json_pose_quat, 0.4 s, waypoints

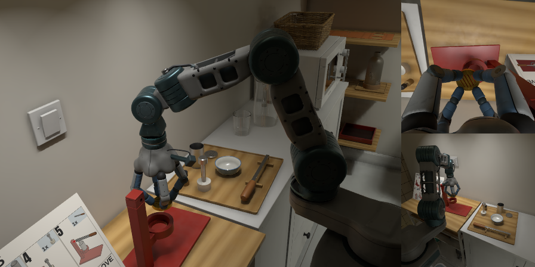R 557 163 173, 0 0 -100, 59 81 0, 35, tips 0 -28 155, 27 0 155, 0 26 155, -26 0 156. Camera 20 692 740, 53 -71 -46, -81 -58 -4
{"arm": {"position": [0.557, 0.163, 0.173], "rotation": [0.000, -0.311, -0.950, 0.000], "gripper": 0.035, "thumb": [0.000, -0.028, 0.155], "index": [0.027, 0.000, 0.155], "middle": [0.000, 0.026, 0.155], "ring": [-0.026, 0.000, 0.156]}}

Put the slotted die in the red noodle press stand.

{"arm": {"position": [0.558, 0.185, 0.141], "rotation": [-0.001, -0.294, -0.956, -0.001], "gripper": 0.020, "thumb": [0.000, -0.015, 0.150], "index": [0.007, 0.000, 0.146], "middle": [0.000, 0.007, 0.146], "ring": [-0.005, 0.000, 0.146]}}
